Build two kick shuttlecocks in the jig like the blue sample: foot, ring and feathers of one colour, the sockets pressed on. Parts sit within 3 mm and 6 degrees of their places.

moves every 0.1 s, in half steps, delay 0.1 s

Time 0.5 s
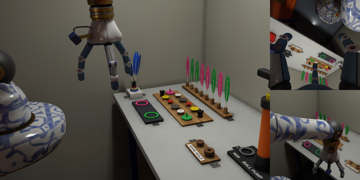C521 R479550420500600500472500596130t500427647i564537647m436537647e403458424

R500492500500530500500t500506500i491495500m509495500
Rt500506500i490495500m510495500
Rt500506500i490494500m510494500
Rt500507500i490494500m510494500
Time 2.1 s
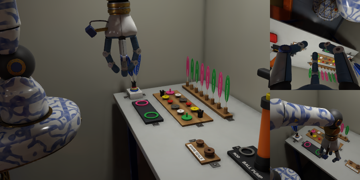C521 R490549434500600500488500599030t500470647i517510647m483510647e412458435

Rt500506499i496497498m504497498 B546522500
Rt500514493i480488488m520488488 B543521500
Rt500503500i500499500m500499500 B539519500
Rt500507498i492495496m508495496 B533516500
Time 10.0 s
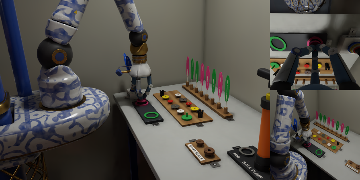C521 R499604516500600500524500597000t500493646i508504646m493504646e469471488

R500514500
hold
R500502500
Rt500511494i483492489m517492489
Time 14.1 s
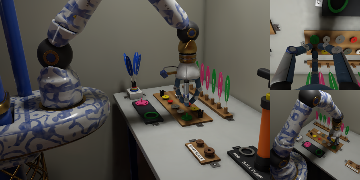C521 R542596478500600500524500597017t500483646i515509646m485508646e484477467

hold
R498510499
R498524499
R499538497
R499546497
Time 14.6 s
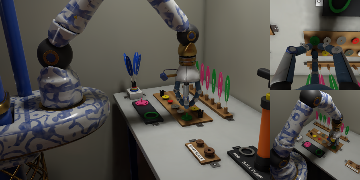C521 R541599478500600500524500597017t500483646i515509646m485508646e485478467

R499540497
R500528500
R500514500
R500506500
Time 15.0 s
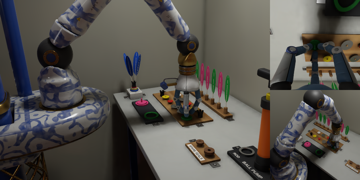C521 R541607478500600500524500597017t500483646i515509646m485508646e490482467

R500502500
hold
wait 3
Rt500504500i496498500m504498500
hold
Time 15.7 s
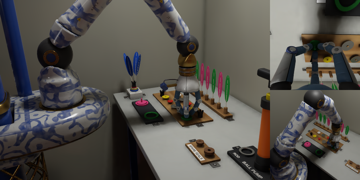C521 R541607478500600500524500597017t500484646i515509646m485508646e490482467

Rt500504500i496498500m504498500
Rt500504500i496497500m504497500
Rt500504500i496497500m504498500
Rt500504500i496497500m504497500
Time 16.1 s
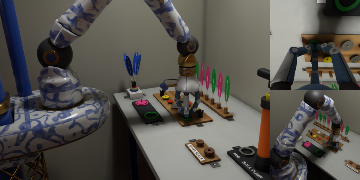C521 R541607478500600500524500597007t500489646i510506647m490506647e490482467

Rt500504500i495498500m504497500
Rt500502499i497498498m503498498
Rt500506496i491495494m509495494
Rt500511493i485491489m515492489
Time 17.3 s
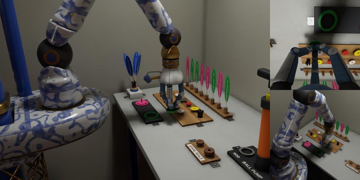C521 R525600482501600500524500597001t500492646i508504646m493504646e479473469

R418500518
R444500511
R470500506
R488500504
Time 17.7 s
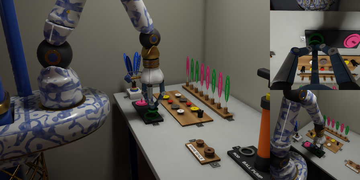C521 R509601485501600500524500597001t500492646i508504646m493504646e470468471

R495500502499500502500
hold
hold
hold
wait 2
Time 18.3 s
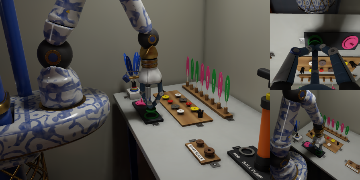C521 R508601485500600500524500597001t500492646i508504646m493504646e469468471

R500510500
R500518500
R500522500
R500520500
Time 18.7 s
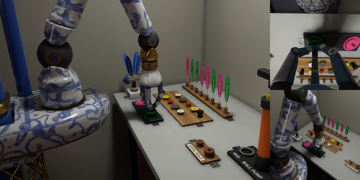C521 R508603485500600500524500597001t500492646i508504646m493504646e471469472

R500518500
R500512500
R500508500
hold
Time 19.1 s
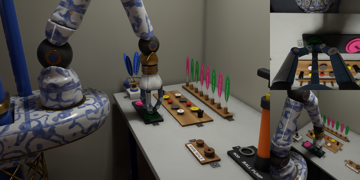C521 R508606485500600500524500597001t500492645i508504646m493504646e474471473

hold
hold
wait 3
Rt500507497i488493493m511495494
Rt500488505i506504503m493505503
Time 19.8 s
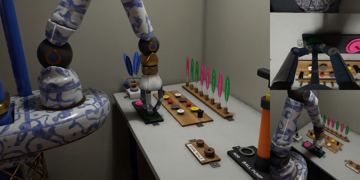C521 R508607485500600500524500597000t500492645i508504646m493504646e475471473

Rt500460508i534520508m466520508
Rt500439504i552531504m448531504
Rt500446499i549528500m449529499
Rt500465494i533519495m463521494
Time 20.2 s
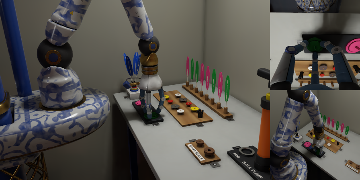C521 R508607485500600500524500597062t500458654i532519654m468519653e475471473

Rt500481495i521512494m479512494
Rt500490497
Rt500494498
Rt500496498m498501499
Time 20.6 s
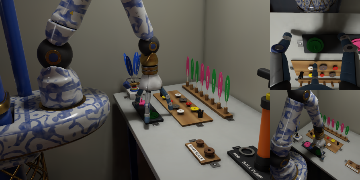C521 R508607485500600500524500597142t500420648i568539648m431540647e475471473

Rt500497499
R500494500t500510500i496498500m504497500
R500484500t500514501i491495500m509494500
R511480511t500513500i491495499m510494500
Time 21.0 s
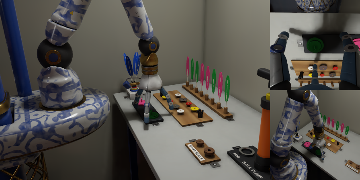C521 R509606485500600500524500597142t500418647i570540647m430540647e475471473

R530482528t500508499i492495499m509495499
R551488547t500506499i492495499m509495499
R565496559t500505500i490494500m510495500
R571500565t500505500i490494500m511494500
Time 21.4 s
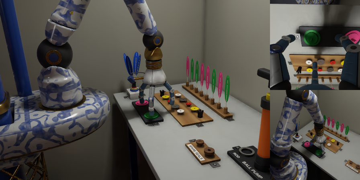C521 R514603491500600500524500597117t500434646i558533647m443533647e475471474

R575502567t500506500i489494500m511494500
R573502568t500507500i490494500m510494500
R573502568t500508500i490494500m511494499
R570502565501502498500t500508500i490494496m511494495
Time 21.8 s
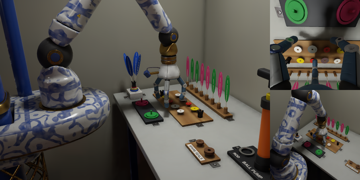C521 R529603505499600499524501597093t500441646i546526647m455526646e483478481

R564502558t500508500i490494493m510494492
R550502544t500508500i490494489m511494487
R532500527t500509499i490494489m509495490
R518500515t500512493i496498494m504498494
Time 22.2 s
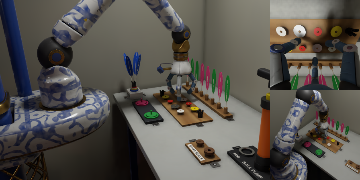C521 R542603517499600499525501597067t500450647i533519640m468518639e490486487

R506500507t500512490i496498496m502498498
R503500503t500512488
Rt500509496m503498499
Rt500503502i494497497m507496497
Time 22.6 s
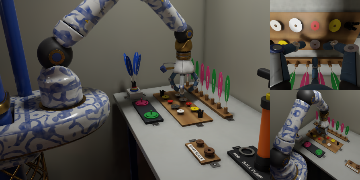C521 R544604519500600500525500597048t500465637i527515633m473515633e491488488

Rt500497502i499500500m501500500
Rt500501496m499501501
Rt500502496i498499500m501500500
Rt500501497i501501501m498501501
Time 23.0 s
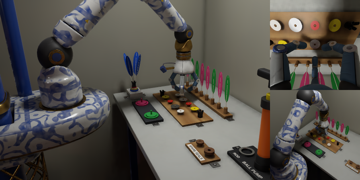C521 R544604519500600500525500597043t500467637i525514632m476514632e491488488

Rt500501499i499499499m501499499
Rt500501499i502501501m498501501
R500504500
R500510500
R500522500
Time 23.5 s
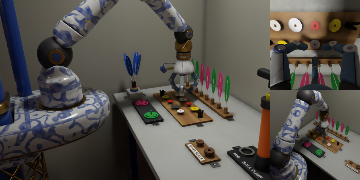C521 R544604519500600500525500597042t500470633i525515633m475514633e491488488

R498534499
R498534499
R501526498
R501516498
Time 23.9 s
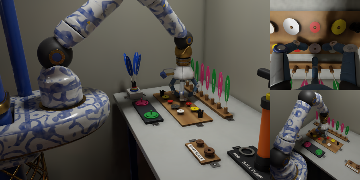C521 R544610519500600500525500597043t500470633i525515633m475515633e493491489

R500508500
hold
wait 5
Rt500506500i495497500m505498500
hold
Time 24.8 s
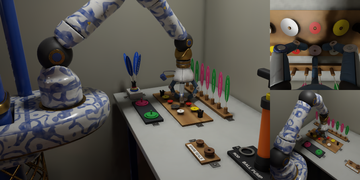C521 R544612519500600500525500597043t500470633i526515633m475515633e494492490

Rt500506500m505497500
Rt500504500i495497500m504497500
Ri495497500m504497500
Rt500503500m505497500
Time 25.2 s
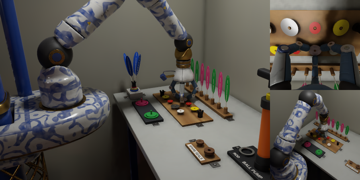C521 R544612519500600500525500597031t500477633i520512633m480512633e494492490

Rt500499499i499499499m501499499
Rt500501498i497498498m503498498
Rt500502498i496497497m503498497
Rt500503498
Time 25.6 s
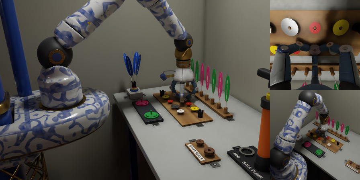C521 R544612519500600500525500597028t500477633i518511633m482510633e494492490

hold
R500498500t500501499i498498498m502500499
R500496500
R500492500
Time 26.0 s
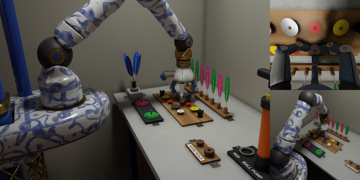C521 R544612519500600500525500597027t500477632i518511633m482510632e494492490

R500484500i498497499
R500472500
R484466498
R456466498
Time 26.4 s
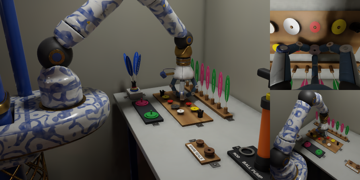C521 R544609519500600500525500597027t500477632i519511632m482510632e493490489

R428474498
R408488500
R398498498t500502499i497497498m502499499
R396500497
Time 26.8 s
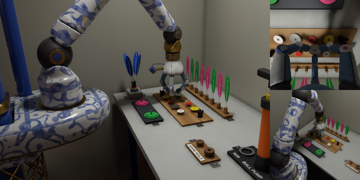C521 R531604519500600500525500597027t500476632i519511632m482510632e484481488

R403500497i497496498
R411500498
R430500499
R454500498
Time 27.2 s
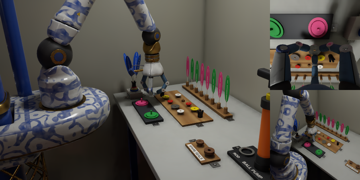C521 R511604518501600500525500597027t500476632i519510632m482510632e474474489

R477500500
R489500500
hold
hold
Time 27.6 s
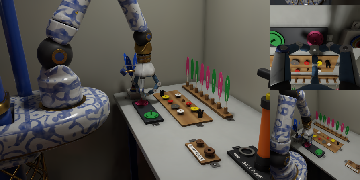C521 R504604518500600500525500597027t500476632i519510632m482510632e471472489

hold
hold
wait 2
R488504498
R478510496
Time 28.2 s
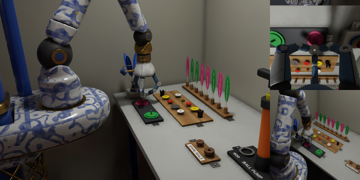C521 R504604518500600500525500597027t500476632i519510632m482510632e471472489

R478510496
R486510497
R494508500
R497508501
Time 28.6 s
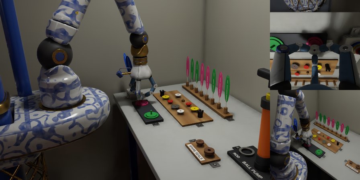C521 R500606517500600500525500597027t500476632i519510632m482510632e470472490

R500508500
hold
R500504500
hold
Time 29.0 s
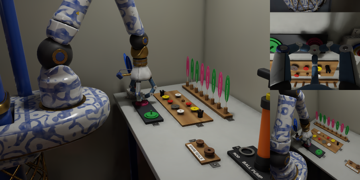C521 R500607517500600500525500597027t500476632i519510632m482510632e471473490

hold
hold
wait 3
R500508500m501498499
R500516500
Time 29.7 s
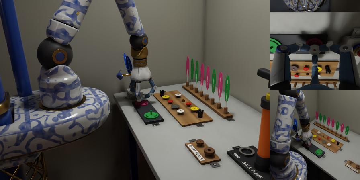C521 R500608517500600500525500597027t500476632i519510632m482510632e472473491

R500518500
R499514497
R501508498
hold
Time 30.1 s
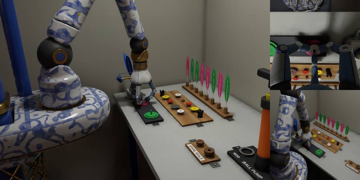C521 R500611517500600500525500597027t500476632i518510632m482509632e474475492

R500500500
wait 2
Rt500502499i498497498m501499499
Rt500501500i499499500
Rt500499500i501500500m499500500
Rt500498500i501501500m499501500
Rt500497500i502501500m498501500
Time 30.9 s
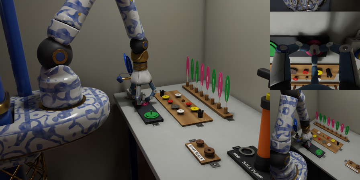C521 R500611517500600500525500597028t500475632i519510632m481509632e474475493

Rt500497500i503502500m497502500
Rt500495500i506504500m494504500
Ri506504500m494504500
Rt500498500m495504500
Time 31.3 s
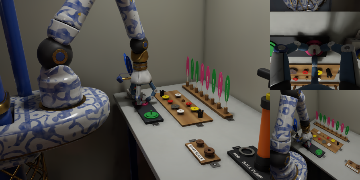C521 R500611517500600500525500597037t500471632i523513632m478512632e474475493

hold
R500498500
R500488500
R503476499
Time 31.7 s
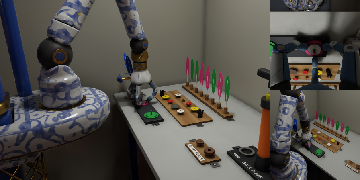C521 R500611517500600500525500597044t500470632i526515632m474515632e474475492

R514464492
R531460486
R559472473
R582488463e529510479
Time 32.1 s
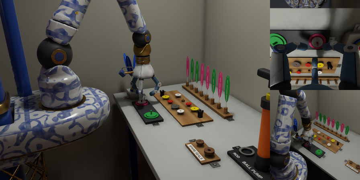C521 R504604515500600500525500597044t500470632i526515632m474515632e471472488

R593498458
R591500457
R584500459
R575500466
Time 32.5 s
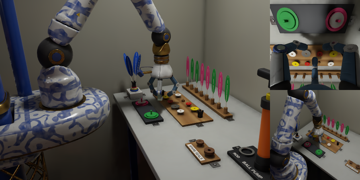C521 R523603507499600500525500597044t500470632i526515632m474515632e479475483

R552500477
R531500486
R515500493
R507500498
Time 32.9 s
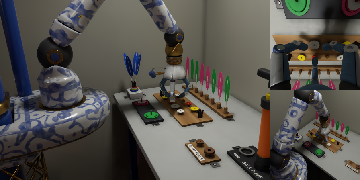C521 R533603502500600500525500597044t500470632i526515632m474515632e485479480

hold
hold
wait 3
R500508500
R500516500
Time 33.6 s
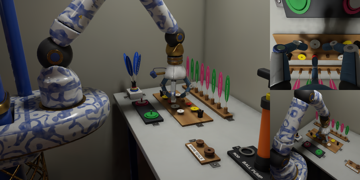C521 R534603502500600500525500597044t500470632i526515632m474515632e485479480

R500528500
R498536499
R498532499
R501522498
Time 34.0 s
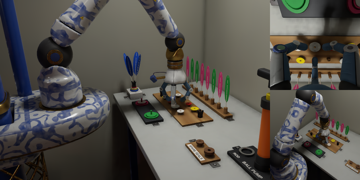C521 R533609502500600500525500597044t500470632i526515632m474515632e488482481

R501512498
hold
hold
hold
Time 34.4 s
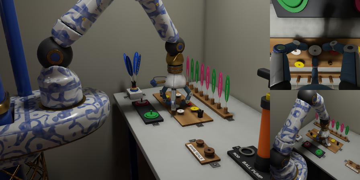C521 R533612502500600500525500597044t500470632i526515632m474515632e490484482

R500500500
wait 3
Rt500502500i496498500m504498500
hold
Rt500504500i496498500
Rt500505500i496498500m504498500
Ri496498500m504498500
